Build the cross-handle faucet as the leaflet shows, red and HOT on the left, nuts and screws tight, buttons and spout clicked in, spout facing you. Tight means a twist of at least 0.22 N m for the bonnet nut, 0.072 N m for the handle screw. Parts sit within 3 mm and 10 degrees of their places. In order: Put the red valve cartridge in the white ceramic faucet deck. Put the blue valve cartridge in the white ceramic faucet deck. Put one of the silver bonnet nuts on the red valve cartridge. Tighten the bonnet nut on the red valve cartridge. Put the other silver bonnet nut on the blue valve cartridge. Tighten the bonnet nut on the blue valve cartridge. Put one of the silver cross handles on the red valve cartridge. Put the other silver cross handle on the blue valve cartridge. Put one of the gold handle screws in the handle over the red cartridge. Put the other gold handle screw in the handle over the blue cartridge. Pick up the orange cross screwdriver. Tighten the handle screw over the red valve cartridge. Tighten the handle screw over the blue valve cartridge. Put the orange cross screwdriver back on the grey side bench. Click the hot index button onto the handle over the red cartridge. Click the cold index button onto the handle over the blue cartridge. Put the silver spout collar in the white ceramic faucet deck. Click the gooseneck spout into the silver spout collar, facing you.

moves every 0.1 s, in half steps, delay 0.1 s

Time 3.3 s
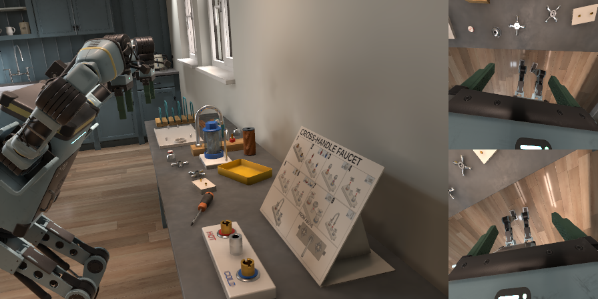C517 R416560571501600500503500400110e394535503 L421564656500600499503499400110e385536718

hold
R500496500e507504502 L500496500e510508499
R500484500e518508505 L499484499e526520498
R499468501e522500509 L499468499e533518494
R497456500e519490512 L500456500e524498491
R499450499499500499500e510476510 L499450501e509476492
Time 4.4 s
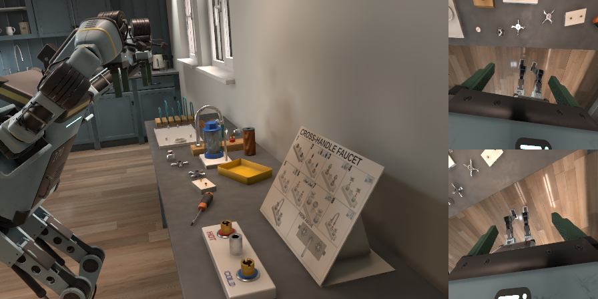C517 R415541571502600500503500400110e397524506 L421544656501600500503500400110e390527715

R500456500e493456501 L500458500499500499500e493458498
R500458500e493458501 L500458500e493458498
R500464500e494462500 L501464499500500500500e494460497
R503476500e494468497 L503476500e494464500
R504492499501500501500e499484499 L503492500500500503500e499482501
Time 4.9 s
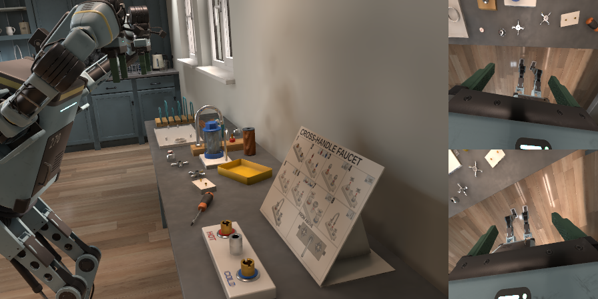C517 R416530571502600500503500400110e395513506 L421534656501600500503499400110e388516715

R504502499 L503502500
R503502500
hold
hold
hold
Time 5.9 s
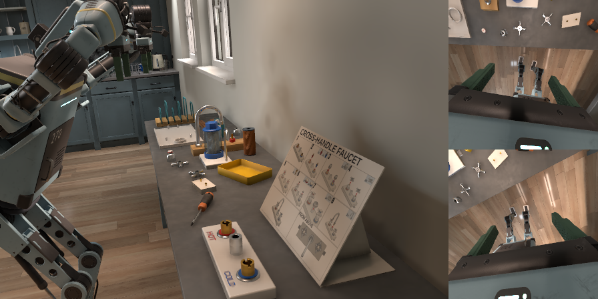C517 R419531576501600501504501400110e399513511 L424534661500600500505500400110e390515720

B519522509
B522526510
B525529512
B528532514
B530534514
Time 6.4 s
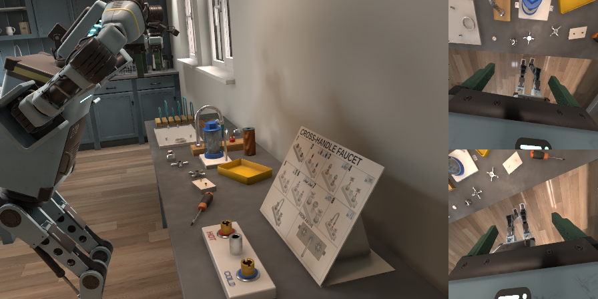C517 R433531596500600500508500400110e416513530 L434534681500600499509499400110e398515738

B531535515
B531536516
B532537516
B532538515
L501500501 B532537515
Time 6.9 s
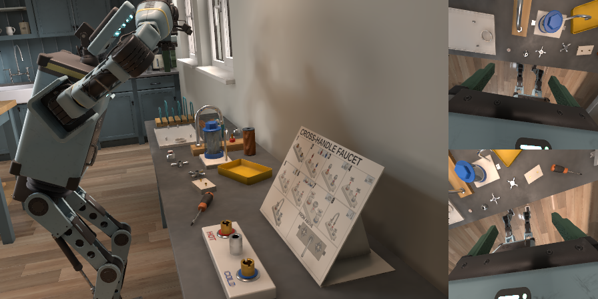C517 R450531624500600500514500401110e437513557 L446534709500600499515499401110e406515764

B531536515
B530534515
B528532514
B525529512
B523526511
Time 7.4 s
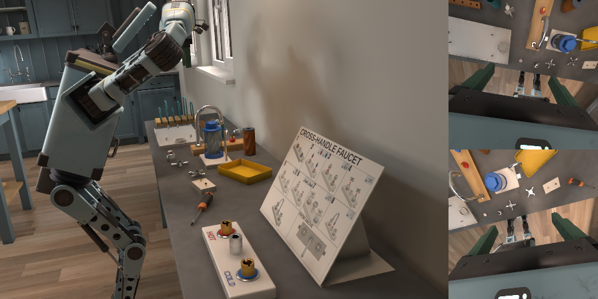C517 R464531651500600500520500402110e454513583 L456535735500600499520499402110e413516788

B520523510
B517520508
B513515506
B509510504
B506506503
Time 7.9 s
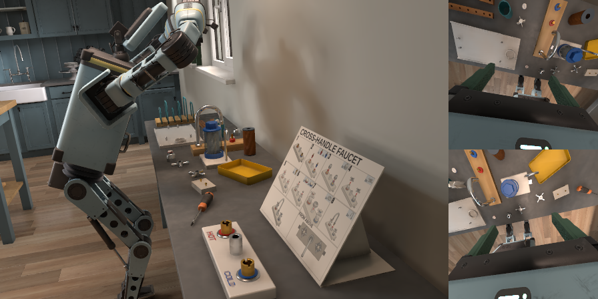C517 R471531666500600500522500403110e463513597 L460535749500600499523499403110e416516800

hold
hold
hold
hold
hold
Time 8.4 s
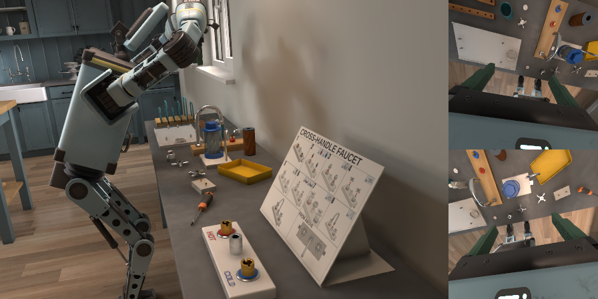C517 R471531666500600500523500403110e464513598 L460534750500600499523499403110e416515801

hold
Re492488494
Re479472489
Re471462486
Re469462488
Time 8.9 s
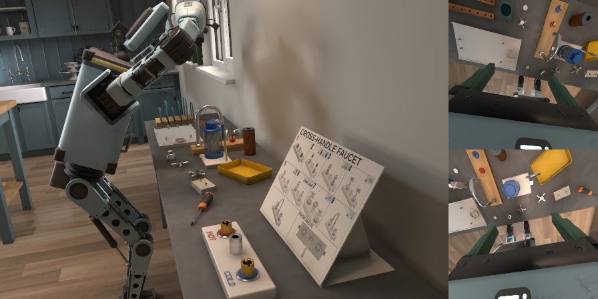C517 R471531666500600500523500403110e460508596 L460535750500600499523499403110e416516801

Re469462490
R500500500e468464492
Re466462493
Re465462497
Re465464500
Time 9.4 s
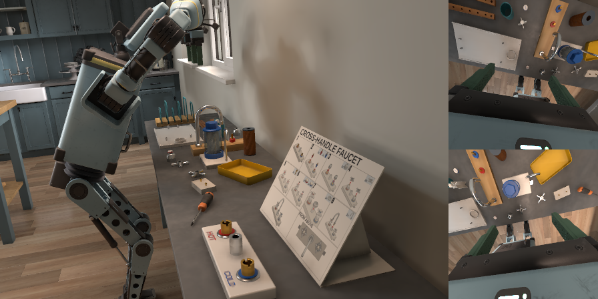C517 R471531666500600500522500403110e451497594 L460534750500600499523499403110e416515801

Re473474500
hold
hold
R500500500
hold
hold
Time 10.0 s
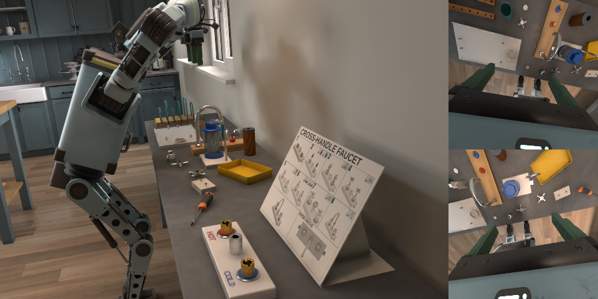C517 R471531666500600500522500403110e448494594 L460534750500600499523499403110e416515801

R509520516503510503500e520516506 L501508513502484496500e480488511
R519544535505522506500e542536516 L502520528502462493500e457476521
R528568553507532507500e561556528 L502534552503440489500e443488536
R533584568507536510460e561556539 L502546572502424485500e440510547
R535592574507538510460 L501556584499418482500e439528554
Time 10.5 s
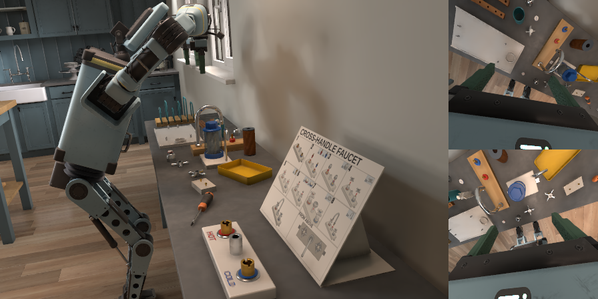C517 R477544677495600505501505400103e459504601 L460542760508600503561498421110e405514809

R537592575507538510460 L500560588498416480500e440538553
R537594572507536510463 L500558588495414477500e439542549
R537596572505534512500 L502558588492416477500e437544544
R538596571505534512500 L501556584490418477500
R538596571505534512500 L500552576490424477500
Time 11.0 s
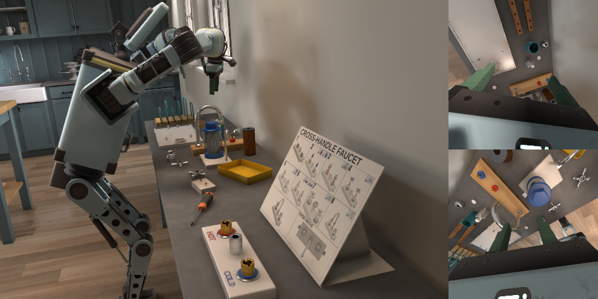C517 R487570697486598513466508406052e469515616 L461558784523597510597478490110e388525821

R537598569504534510500 L499538558492442483500
R536598568502532511500 L500522535493464490500
R536598568504532513500e516562570 L501510516497484494500
R536600565504532513500
R530600559502532511500 L500498500500500500500
